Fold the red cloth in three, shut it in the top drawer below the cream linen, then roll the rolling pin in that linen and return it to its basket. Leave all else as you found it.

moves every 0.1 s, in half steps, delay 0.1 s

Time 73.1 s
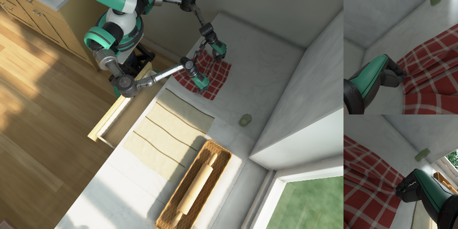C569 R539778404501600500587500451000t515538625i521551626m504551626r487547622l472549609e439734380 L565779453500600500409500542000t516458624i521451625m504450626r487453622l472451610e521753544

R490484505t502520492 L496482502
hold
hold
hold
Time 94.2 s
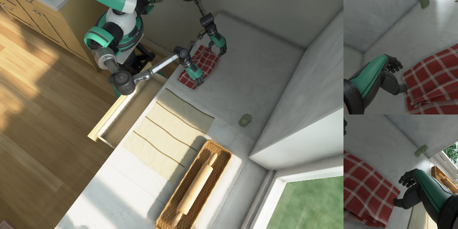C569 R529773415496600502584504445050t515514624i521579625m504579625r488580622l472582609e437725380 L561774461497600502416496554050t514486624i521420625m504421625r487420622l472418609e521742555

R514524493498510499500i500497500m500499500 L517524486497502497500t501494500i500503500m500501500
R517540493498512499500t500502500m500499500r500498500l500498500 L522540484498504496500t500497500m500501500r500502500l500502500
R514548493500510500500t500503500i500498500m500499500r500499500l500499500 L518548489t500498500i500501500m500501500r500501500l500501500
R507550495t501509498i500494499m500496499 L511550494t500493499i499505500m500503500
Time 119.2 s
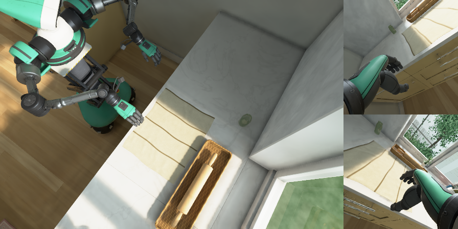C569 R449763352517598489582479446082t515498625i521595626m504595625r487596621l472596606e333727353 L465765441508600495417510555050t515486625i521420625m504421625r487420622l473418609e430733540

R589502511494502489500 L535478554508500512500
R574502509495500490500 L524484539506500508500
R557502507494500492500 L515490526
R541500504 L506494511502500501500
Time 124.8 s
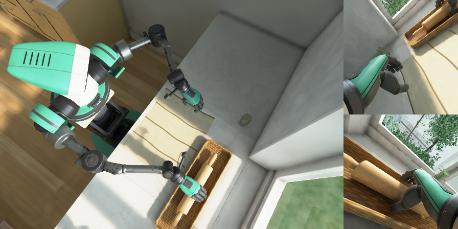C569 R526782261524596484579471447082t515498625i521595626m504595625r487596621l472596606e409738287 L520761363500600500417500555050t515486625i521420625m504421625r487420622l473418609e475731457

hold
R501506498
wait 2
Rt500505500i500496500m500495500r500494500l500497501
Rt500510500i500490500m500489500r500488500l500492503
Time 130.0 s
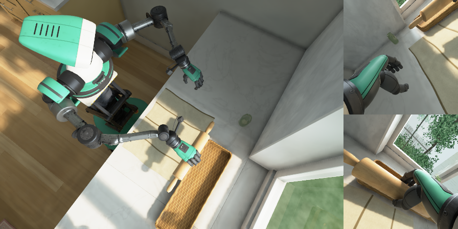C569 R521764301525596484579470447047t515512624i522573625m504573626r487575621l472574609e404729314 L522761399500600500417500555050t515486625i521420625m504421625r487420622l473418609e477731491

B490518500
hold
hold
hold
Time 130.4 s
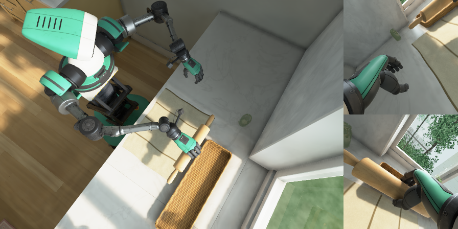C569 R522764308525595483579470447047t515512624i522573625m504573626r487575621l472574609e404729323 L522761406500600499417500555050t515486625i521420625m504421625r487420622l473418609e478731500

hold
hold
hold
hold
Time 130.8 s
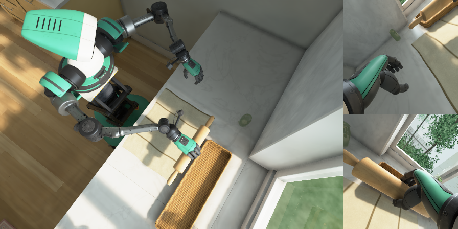C569 R522764308525596484579470446047t515512624i522573625m504573626r487575621l472574609e404729322 L522761405500600500417500555050t515486625i521420625m504421625r487420622l473418609e478731500

hold
hold
hold
hold
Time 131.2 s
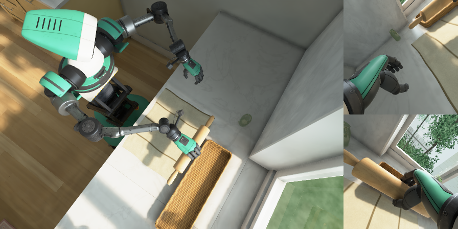C569 R522765307525596484579471446047t515512624i522573625m504573626r487575621l472574609e404729322 L522761405500600500417500555050t515486625i521420625m504421625r487420622l473418609e478731500

R487498515502500504500
R474502533503500505500
R457506555508500509500
R444510570509498514500
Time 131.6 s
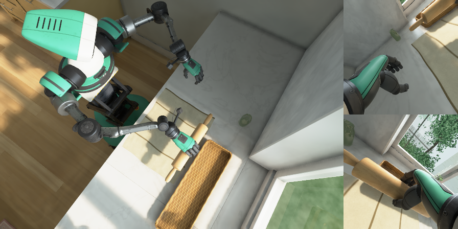C569 R519765312522596485580473446047t515512624i522573625m504573626r487575621l472575609e403729321 L522761405500600500417500555050t515486625i521420625m504421625r487420622l473418609e478731500

R435514581510498516500
R432518584510498516500
R432524578509500514500
R432530568508500512500
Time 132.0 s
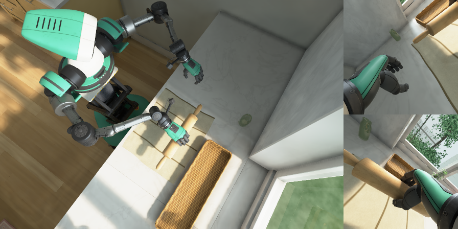C569 R506769327513599491582484445047t515512624i522573625m504573626r487575621l472575609e398728316 L522761405500600500417500555050t515486625i521420625m504421625r487420622l473418609e478731500

R437538554
R445542542503500505500
R458544527
R474540517
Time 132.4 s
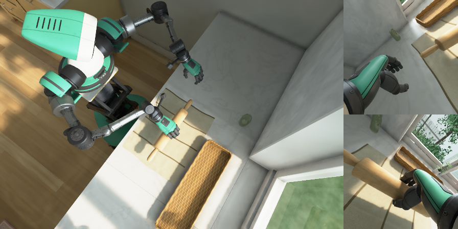C569 R494778337509599494583489445047t515512624i522573625m504573626r487575621l472575609e393730313 L522761405500600500417500555050t515486625i521420625m504421625r487420622l473418609e478731500

R488534508
R495526503
R497512500
R499502502
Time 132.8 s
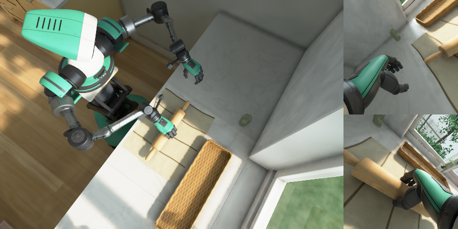C569 R491785339508599495583490445047t515512624i522573625m504573626r487575621l472575609e392733312 L522761405500600500417500555050t515486625i521420625m504421625r487420622l473418609e478731500

hold
hold
Rt498516498i499492499m500495499r501498500l500499500 L491502498
Rt500499500i500499500m500499500r500499500l500499500 L484504494
R499494502i500501500m500501500r500501500l500501500 L472508489
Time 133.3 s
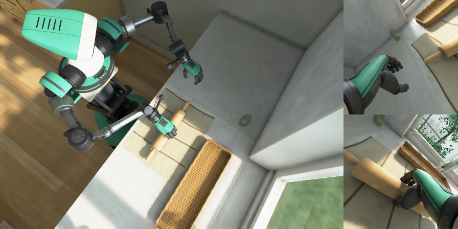C569 R491785339508599495583490445047t515512624i521573625m504574626r487575622l472575609e392733312 L522761405500600500417500555050t515486625i521420625m504421625r487420622l473418609e478732500

R499490502t500499500i500502500m500502500r500502500l500502500 L465512485
R499474502t499500500i500502500m500503500r500503500l500503500 L453516481
R496456499t500499500i500502500m500503500r500503500l500504500 L446518477
R474440490t500495499i500509499m500510499r500508500l500510500 L442520476
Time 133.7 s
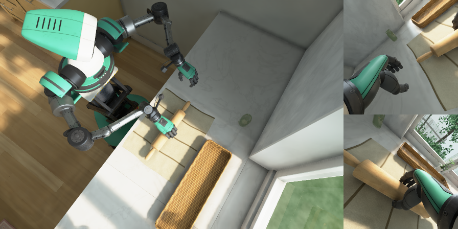C569 R492782339509599495583490445054t515508624i521577626m504577626r487577622l472577609e392733312 L514764401500600500417500555050t515486625i521420625m504421625r487420622l473418609e478732499

R448436481500500503500t500492499i500514499m500513499r500512500l500513499 L442520476
R417456470503500505500t500496500i500511500 L442520476
R398484464505500507500t500500501m500504500 L443518474
R388502461505500507500 L449518477
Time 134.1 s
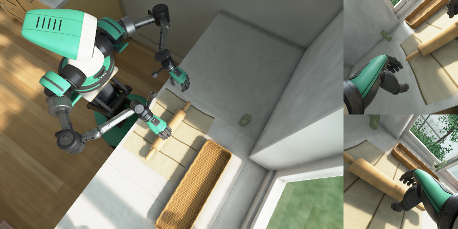C569 R480772335507600495583492445073t515502624i521590625m504589625r487589622l472590608e383728307 L502768396501600500417501555050t515486625i521420625m504421625r487420622l473418609e480733496

R387506462505500507500t500502500i500499500 L453516481e507496482
R390506462505500507500 L459514483e507496482
R396504465505500507500 L463510484
R409504468 L469510487
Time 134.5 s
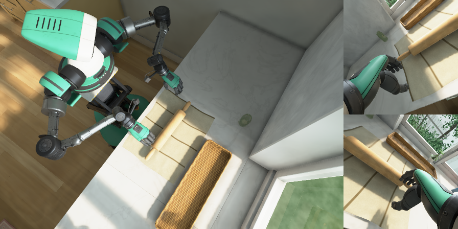C569 R458772327504600498583496445070t515504624i521589625m504589625r487590622l472591608e362729301 L493771392501600500417501555050t515486625i521420625m504421625r487420622l473418609e481733492

R425504474503500505500 L475508492
R445504481 L480508493
R462502488502498504500 L486506495
R480502493
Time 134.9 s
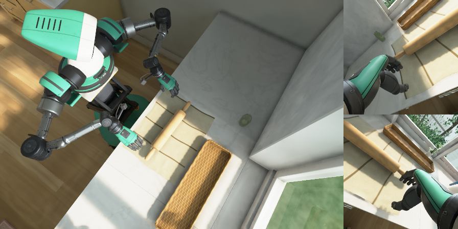C569 R444773322502600500583499445070t515504624i521589625m504589625r487590622l472591608e345731300 L488773390501600500417501555050t515486625i521420625m504421625r487420622l473418609e482734489

R491502498500500503500 L498500499
hold
hold
hold
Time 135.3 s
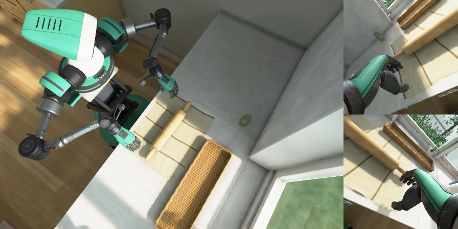C569 R442773321500600500583500445070t515504624i521589625m504589625r487590622l472591608e342731301 L488773390501600500417501555050t515486625i521420625m504421625r487420622l473418609e483734489

R500498500
R500500500t500504500i500497500m500497500r500497500l500494501 L500500500
R497508503t500506500i500495500m500495500r500495500l500492501 L499510502
R493520505498500499500i500495500m500495500r500495500l500493501 L499522502498500499500
R490532505t500505500i500495500m500495500r500495500 L499536502497500497500
R492540506500500497500t500505500i500495500m500495500r500495500 L497542500497500495500
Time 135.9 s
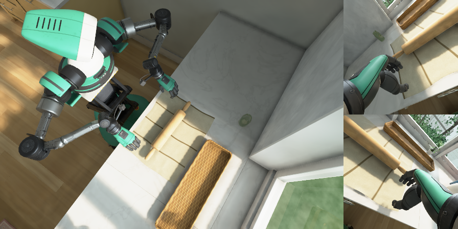C569 R442775322500600500583500445061t515509624i521585625m504585625r487585622l472583609e341731301 L488775390501600500417501555050t515486625i521420625m504421625r487420622l473418609e482735489

R495542503i500498500m500499500r500496500 L497544500
R496538502498500499500t500515498i499492499m500496499 L499538502
R497532500t500503500i500498500m500499500 L500532500
R499528502t501512498i500492499m500494499 L499528502
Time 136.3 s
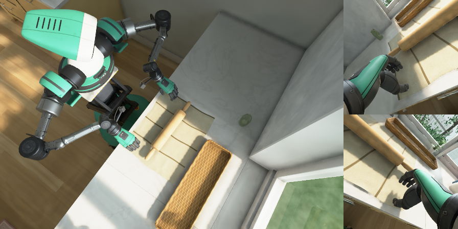C569 R440783322501600499583498445049t515517624i521579625m504581625r487580622l472582610e340734301 L487784390503600498417504555050t515486625i521420625m504421625r487420622l473418609e482739490

R500522500t500493501i500503500m500500501 L500522500
R500516500 L500516500
R500510500m500502500 L500510500
hold
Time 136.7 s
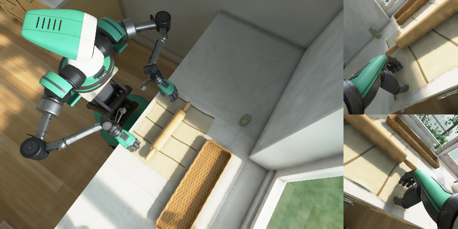C569 R440788322502600499583498445043t516520624i521577625m504578625r487580622l472582610e340735301 L488788390503600498417504555050t515486624i521420625m504421625r487420622l473418609e482740490

Rt499494501 L502510501
R500506500t499493500
Rt499492501
R500506500t500502500i500496500m500496500r500495500l500496500 L503510500t500495500i500505500m500505500r500505500l500505500
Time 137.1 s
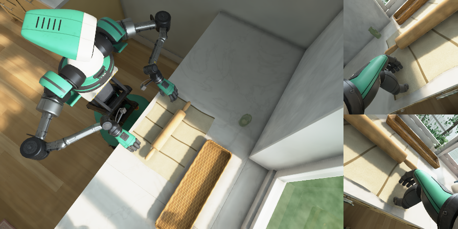C569 R440788322502600499583498445046t515518624i521580625m504579625r487580622l472582610e340735301 L487788390503600498417503555050t515486624i521420625m504421625r487420622l473418609e482740490

R501506498 L504510498502500501500
R505508497t500504500i500496500m500496500r500495500 L505508497i500505500m500505500r500506500l500504500
R508508494i500496500m500496500r500495500l500496500 L510508495i500505500m500505500r500506500l500505500
R508508494t500504500i500496500m500496500r500495500 L510508495t500495500i500505500m500505500r500506500
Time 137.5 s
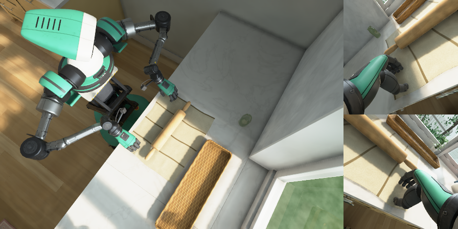C569 R441788322501600499583498445043t515518624i521575625m504575625r487575622l473578610e341735301 L488788390502600499417502555043t515484624i521426625m504427625r487426622l472423609e482740489

R508508494i500496500m500496500r500495500l500497500 L510508495i500505500m500505500r500506500l500505500
R508508494i500496500m500496500r500495500l500496500 L508508494t500495500i500505500m500505500r500506500l500505500
R508508494t500504500m500496500r500495500l500496500 L508510494t500494500i500505500m500505500r500506500l500505500
R507508495t500505500i500497500m500496500r500495500l500496500 L507510495i500505500m500505500r500506500l500505500
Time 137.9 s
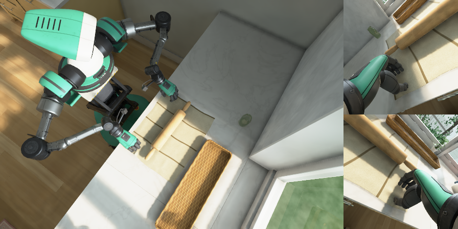C569 R442788322501600499583498445037t515518624i521570625m504570625r487568622l473573610e342735301 L489788389502600499417502555035t514483624i521432625m504433625r487434622l472430609e482740489

R507508495i500497500m500496500r500495500l500495500 L508510497t501494500i500505500m500505500r500506500l500505500
R508508494t501505500i500497500m500496500r500495500l500495500 L510510495t501493500i500505500m500505500r500506500l500505500e500498500
R509510492t501505500i500497500m500496500r500495500l500495500 L510510495t501493500i500505500m500505500r500506500l500505500e500498500
R507510492t501505500i500497500m500496500r500495500l500494500 L510510495t501493500i500505500m500505500r500506499l500505500e501496498
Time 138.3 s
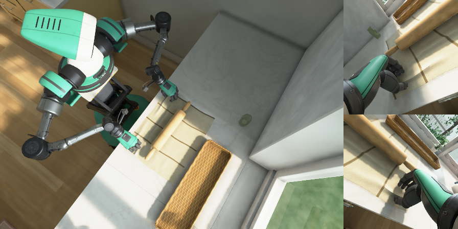C569 R443788321501600499583498445030t515521624i521566625m504564625r487562622l473567610e342735301 L490788388502600499417502555025t515479625i521439625m504440625r487442622l472436609e482740488

R505510494t500506500i500497500m500496500r500494500l500494500e503496500 L508510497t500493500i500505500m500505500r500506499l500506500e501502498
R507510492t500501500i500497500m500496500r500494500l500494500 L510510495t500492500i500506500m500505500r500506500l500506500
R509510492i500497500m500496500r500494500l500494500 L510510495t500492500i500506500m500505500r500505500l500506500
R508510494i500497500m500496500r500494500l500494500 L508510494t500492500i500506500m500506500r500505500l500506500
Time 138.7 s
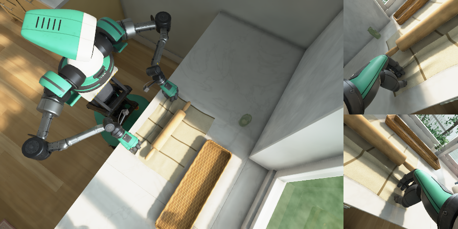C569 R444788320501600499583498445024t515522624i521563625m504559625r487555622l473560610e343734300 L491788388502600499417502555012t515473625i521445626m504446626r487449622l472444609e483740488

R507510492i500497500m500496500r500494500l500494500 L507512495t500492500i500506499m500506500l501506500
R505510494i500496500m500495500r500495500l500494500 L507512495t500492499i500506498m500505499
Rm500495500l500494499 Lt500491500i500504499
R504502495i500496500m500495500 L505502497t500495499i500501500m500501500
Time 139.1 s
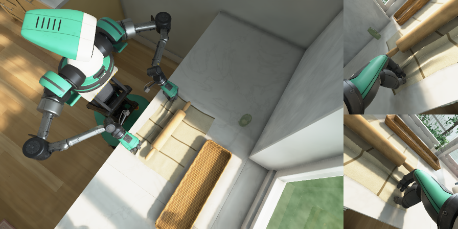C569 R445788320501600499583498445021t515520624i521559625m504554625r487548622l472552610e344734300 L492788387502600499417503555000t515466625i521452625m504452625r487453622l473450610e483740487

R505486494i500496500m500495500 L507488498t501488497i499504499m500503499l500501500
R509468492i500496500m500495500l500499500 L511470494t502480493i499510496m501505498
R512452492i500496500 L512452492t503477491i499512495m501507497
R511452494i500496500 L509450492t503479491
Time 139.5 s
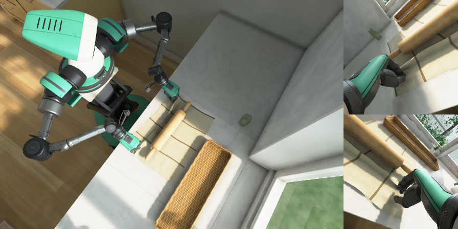C569 R446784318501600499583498445014t515522624i521554625m504548625r487547622l472549609e344734300 L494784386502600499417502555000t515460624i522452625m504454625r487453622l473451610e483739487

R511462494i500496500 L511460494m500505497
R508476494t500507500i500499500m500503500r500504500l500504500 L508476494i495508496
Rt501515498i500497498m500501499 Lt502493497i496500499m500499498r500496500l500496500
Rt500507500i501500500m500503500
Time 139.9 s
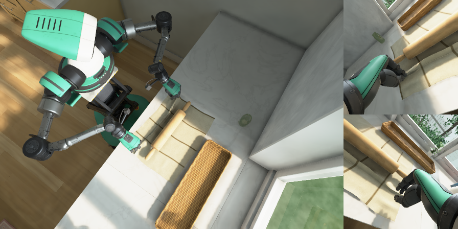C569 R448777317502600499583498445008t515526624i521550625m504548625r487549622l473551609e346732300 L495777385502600499417502555000t514456623i524454624m503454625r487453622l473451609e484736485

Rt500507500 Lt503484493i497507496m501502497
Rt500504501i500501501 Lt503490497i498506498m501502499
Rt500505500 Lt502500500i499501500m501500500
Rt500506500 Lt501502500m500500501
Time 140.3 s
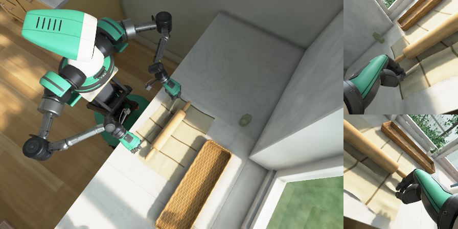C569 R448777317502600499583498445000t515536624i521550625m504550625r487551622l472553609e346732300 L495777385502600499417502555000t513455623i522450625m504450625r487450622l473447609e484736485

Rt500505500 Lt501502500i500501499m499500500
R501502498t500505500 L502500501
Rt500505499i500497499m500499500
Rt501513495i499492497m500497498 Li500501500
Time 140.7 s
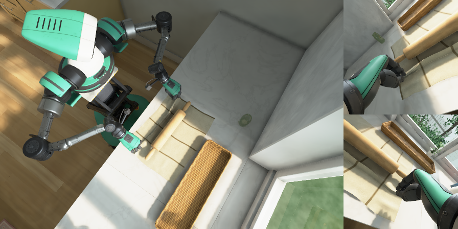C569 R448777317502600499583498445000t515540625i521551626m504550625r487551622l472553609e346732300 L495777385502600499417502555000t513458623i522450625m503450625r487449622l473447609e484736485

Rt501513495
Rt501504499i500497499m500499500 Lm501501500
R499500502t501501499i500497499m500501500l500501500 L500502500i500501500m501500500r500499500l500499500
R495506503t500493501i500507501m500509502r500509501l498508502 L500508497t501509501i501492502m500492501r499491502l498492502
R490512505t500478501i501521502m499523503r499522501l498521503 L500516497500500503500t501524502i501477502m499477502r499477502l497482502
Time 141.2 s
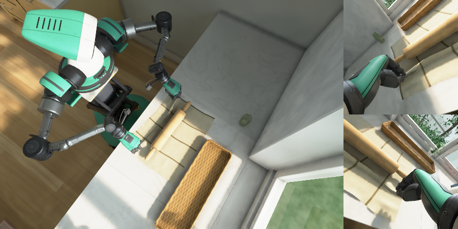C569 R448777317502600499583498445000t515541624i521551626m504550625r487551622l472553609e346732300 L496778385502600499417502555000t514458623i522449626m504450625r487449622l473447610e484736485

R486522507502500501500t500468501i501528501m500531501r499532500l499529501 L500524497t500533501i500470501m500468501r499468500l499472501
R486528507t500474500i500526499m500522499r501522499l501524498 L500530497t500526500i499474499m501478499r501476498l500478499e500504497
R490532505i499516498m501515498l502514498 L500532497i498484498m501485498l501486498
R495530503r501506499l502507498 L500526500r501495499l502492498
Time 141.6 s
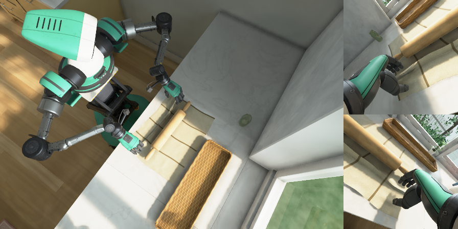C569 R446782318501600499583499445055t515511625i522581626m504581626r487582622l471584610e344733300 L496783384501600499417501555056t514490624i522418627m504419626r487417622l471418611e484738485

R497526500 L499524502t501501500i499498499
R500520500 L500520500m500499500
R500518500l499501499 L500516500
R500514500l499501500 L500512500
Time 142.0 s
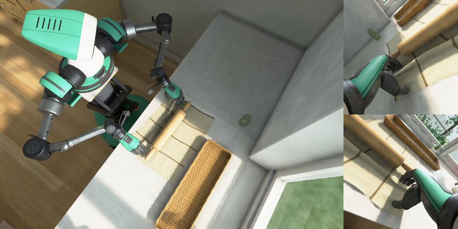C569 R446787318501600499583499445063t515508625i521586626m504586625r488586622l474585610e344734300 L496787384501600499417501555063t515493624i521414625m504414625r487414621l472412610e484739485

R500508500 L500506500
hold
Rl500503499
Rt501500500l500502499
Rt501500499m499500500
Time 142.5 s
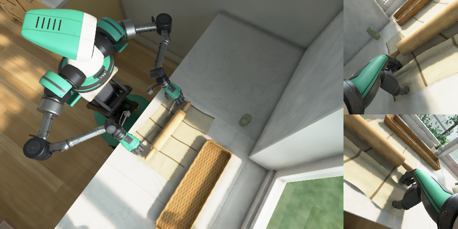C569 R446788318501600500583499445063t514508625i521586626m504586625r488586622l473587610e344735300 L496788384501600499417501555063t515492624i521414625m504414625r487414621l472412610e484740485

Rt501504500i500496500m500495500r500495500l499500499 L501506498t500494500i500505500m500505500r500505500l500503500
R501508498t501505500l499501499 L503508497
R504508495t501506500i500495500m500495500r500495500l499502499 L505508497i500505500m500505500r500505500l500503499
R507510495i500495500m500495500r500495500 L505508497t500494500i500505500m500505500r500505500l500503499
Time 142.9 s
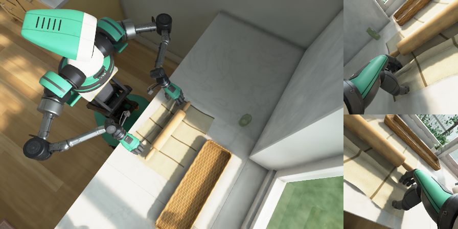C569 R446788318501600499583499445060t514508624i521583626m504583625r488583622l473583611e344735300 L496788384501600499417501555058t515491624i521418625m504417625r487418621l472415610e484740484

R507510495t500505500i500495500m500495500r500495500l499503498 L507508495i500505500m500505500r500505500l500504500
R507510495t500506500i500495500m500495500r500495500l499504498 L507508495i500505500m500505500r500505500l500506500
R505510494i500495500m500495500r500495500l499508498 L507508495t501495500i500505500m500505500r500505500l500506500
R504510495t501506500i500495500m500495500r500495500 L507510495t501495500i500505500m500505500r500505500l500505500
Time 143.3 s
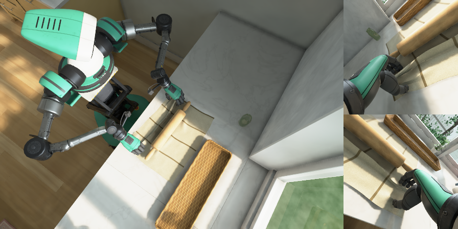C569 R447788318501600499583499445053t514510624i521578626m504578625r488578622l474583611e345735300 L496788383501600499417501555051t514489624i521423625m504422625r487423622l472419609e484740484

R504510495i500494500m500495500r500495500 L508510497t501494500i500505500m500505500r500505500l500505500
R507510495t501506500i500494500m500495500r500495500 L508510497i500505500m500505500r500505500l500505500
R507510495i500494500m500495500r500495500 Li500505500m500505500r500505500l500505500
R507510495t500505500i500494499m500495500r500495500 L507510495t501494500i500505500m500505500r500505500l500505500
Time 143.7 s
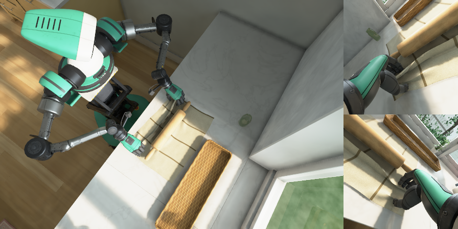C569 R448788317501600499583499445044t515513624i521573626m504572625r488571622l473590609e346735300 L498788383501600499417501555043t514487624i521429625m504428625r487429622l472426609e484740483

R505510494t500505500i500494499m500495500r500495500 L507510495i500505500m500505500r500505500l500505500
R505510494i500495500m500495500r500495500 L508510497t501494500i500506500m500505500r500505500l500505500
R505510494t501505500i500496500m500495500r500495500 L507510498t500494500i500505500m500505500r500505500l500505500
R507510495t501505500i500496500m500495500r500495500 L507510495t500494500i500506500m500505500r500505500l500505500
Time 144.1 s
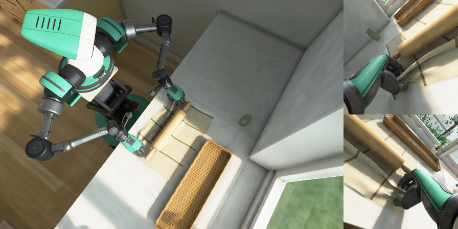C569 R449788316501600500583499445035t514516624i521565625m504566625r488564622l472590609e347735300 L499788382501600499417501555033t515483624i521435626m504435625r487436622l472433609e484740482

R505510494t501506500i500495500m500495500r500495500 L507510495t500494500i500506500m500505500r500505500l500505500
R505512494m500495500r500495500 L507512495t500494500i500506500m500505500r500505500l500505500
R505512494t500506500i500495500m500495500r500495500 L505512497t501494500i500506500m500505500r500505500l500505500
R505512494i500495500m500495500r500495500 L505512497t501494500i500507500m500505500r500505500l500505500
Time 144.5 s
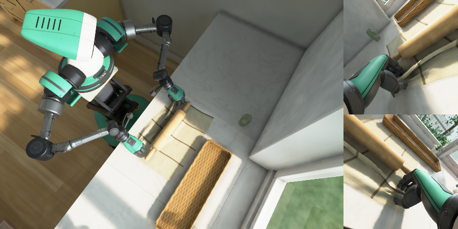C569 R450788316501600500583499445026t515519624i521560625m504560625r488558622l472590609e347735300 L500788381501600498417502555022t514478624i521442626m504441625r487443622l472440609e484740482

R505512494t500506500i500495500m500495500r500494500 L505512497t501493500i500507499m500505500r500505500l500505500
R505512494t501506500i500495500m500495500r500494500 L507512495t500493500i500508498m500505500r500505500l500505500
R505512494t501506500i500495500m500495500r500494500 L505512497t500493500m500505500r500505500l501505500
R505512494t501506500i500494500m500495500 L508512497t500492500m500505500r500504500l501505500
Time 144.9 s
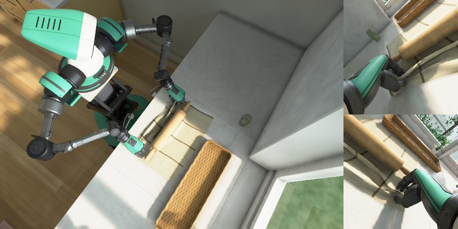C569 R451788315501600500583499445017t514523624i521554626m504554625r488551622l472590609e348735300 L501788381501600498417502555010t515473625i521450625m504447625r487449622l472446609e484740481

R507512495t500506500i500494499m500495500 Lt501490500m500505500
Rt500506500m500495500 L508514497t501489499
R504504495t500507500 L507506498t501487499
R504492495t501507500 L508492497t501486499
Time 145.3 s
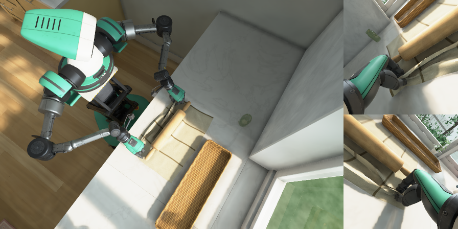C569 R452788315501600499583499445006t514528625i521548625m504548626r488547622l472591609e349735300 L501788380501600499417501555004t514471626i521453625m504452626r487453622l473451609e484740481

R507474492t501507500 L511474494t500492498i500499500
R509456492t500507500 L512458492t501484495i499506498m500504498
R511454494t500508499 L510456495t502476491i499511495m500507496e502476491
R510464495t500509499 L507464495t502472489i498514494m501508496
